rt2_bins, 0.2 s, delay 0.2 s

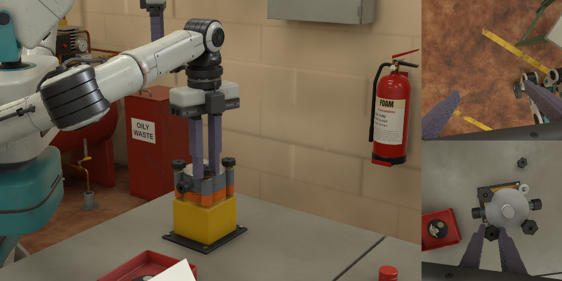R 481 -182 164, 0 0 -100, 84 55 0, 26. L 351 445 296, 0 0 -100, 0 -100 0, 128. Camera 484 -1299 572, 1 95 -30, 100 -1 -2

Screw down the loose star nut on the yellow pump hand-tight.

0 128 128 128 128 128 39 255 128 128 128 128 128 128 0
